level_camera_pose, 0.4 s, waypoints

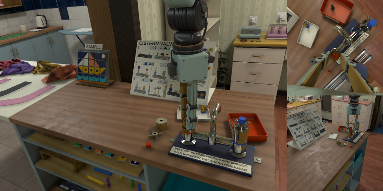R 113 423 622, 0 100 0, 14 0 -99, 45. Camera 1399, -5 46 89, 99 10 0
R528606406500600500514500401045

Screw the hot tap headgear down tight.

R528606405500600500531500405045
